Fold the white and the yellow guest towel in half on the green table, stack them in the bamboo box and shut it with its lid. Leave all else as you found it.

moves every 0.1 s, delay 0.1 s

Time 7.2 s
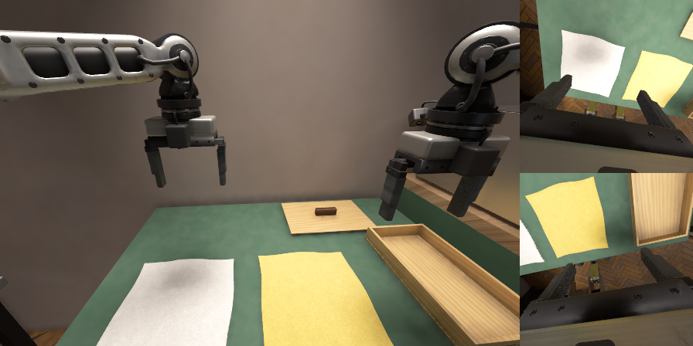C524 R566548314500600500600500507110e610493257 L467545338500600500600500508110e419501285 E496524

E463571
E455587
E458582
E472555
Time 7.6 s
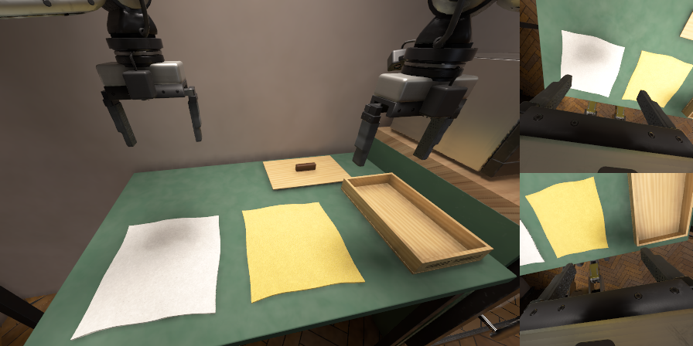C538 R555542323500600500598500520110e605488271 L453540334500600500598500520110e412496275 E488538

hold
hold
hold
hold
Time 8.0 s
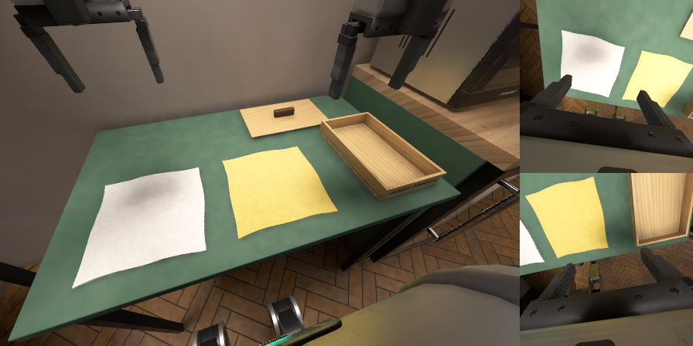C549 R545539330500600500596500529110e601484283 L444536331500600500596500529110e408492269 E483548

hold
hold
R516516494500506500500 L496509490500494500495
R532533488499511500500 L491517481499487499490
R538538485499513501500 L490519478499485499500
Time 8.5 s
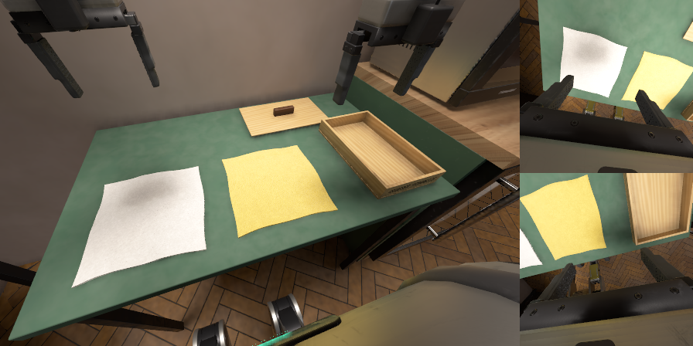C549 R550544328500600500597500523110e603486282 L442539328501600500593499536100e407492267 E483549

R535536487499512501500 L490519479499485499495
R526528490499509500500 L492515484500488499500
R518519493499507499500 L495510489500492499500
R515515494500506499500 L496508491499494499500
